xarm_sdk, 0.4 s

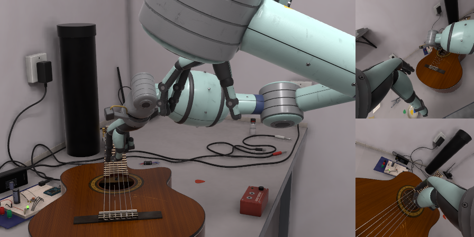R 720 -173 168, -1 0 -100, 79 -61 0, 0, tips 22 68 108, 21 106 124, 5 40 64, -10 38 59. L 452 34 378, 0 0 -100, -100 0 0, 96, tips 15 12 123, 21 -106 124, 4 -106 125, -13 -107 122. Camera 202 802 593, 34 -90 -27, -93 -36 0
right.set_servo_cartesian([719.8, -173.3, 167.7, -179.8, 0.4, 52.3])
right.set_gripper_position(0)
right.move_thumb(21.8, 67.7, 108.2)
right.move_index(21.0, 106.0, 124.1)
right.move_middle(5.4, 40.4, 63.9)
right.move_ring(-10.3, 37.6, 58.8)
left.set_servo_cartesian([452.2, 34.2, 378.4, 180.0, 0.0, -90.0])
left.set_gripper_position(850)
left.move_thumb(15.0, 12.0, 123.1)
left.move_index(21.1, -105.6, 124.2)
left.move_middle(4.0, -106.2, 125.3)
left.move_ring(-12.6, -106.9, 121.5)

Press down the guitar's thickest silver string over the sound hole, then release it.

right.set_servo_cartesian([679.5, -192.8, 222.2, -179.5, 0.5, 52.3])
right.set_gripper_position(2)
right.move_thumb(21.6, 67.6, 108.3)
right.move_index(21.1, 105.6, 124.3)
right.move_middle(5.5, 40.7, 64.1)
right.move_ring(-10.3, 37.6, 58.7)
left.set_servo_cartesian([452.1, 34.1, 378.7, 180.0, 0.0, -90.0])
